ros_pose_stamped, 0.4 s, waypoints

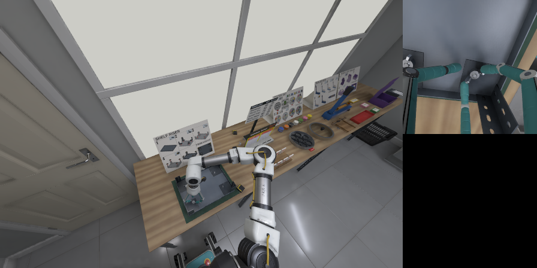R 416 -106 26, -10 10 -99, -95 29 13, 36, tips 0 -24 200, 19 18 199, -24 2 198. Base. Camera 166 -44 965, 59 -29 -75, -44 -90 0
pose: {position: {x: 0.4163, y: -0.1064, z: 0.0255}, orientation: {x: 0.593, y: -0.802, z: -0.071, w: 0.010}}
gripper: {position: 0.0358}
thumb: {thumb_x: 0.0000, thumb_y: -0.0236, thumb_z: 0.1996}
index: {index_x: 0.0189, index_y: 0.0175, index_z: 0.1989}
middle: {middle_x: -0.0235, middle_y: 0.0020, middle_z: 0.1984}
base: {forward: 0.0000, left: 0.0000, turn_left: 0.000}

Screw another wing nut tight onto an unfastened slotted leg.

pose: {position: {x: 0.4143, y: -0.1093, z: 0.0920}, orientation: {x: 0.654, y: -0.754, z: -0.067, w: 0.005}}
gripper: {position: 0.0382}
index: {index_x: 0.0178, index_y: 0.0211, index_z: 0.1992}
middle: {middle_x: -0.0230, middle_y: 0.0063, middle_z: 0.1991}
base: {forward: 0.0004, left: -0.0008, turn_left: 0.000}
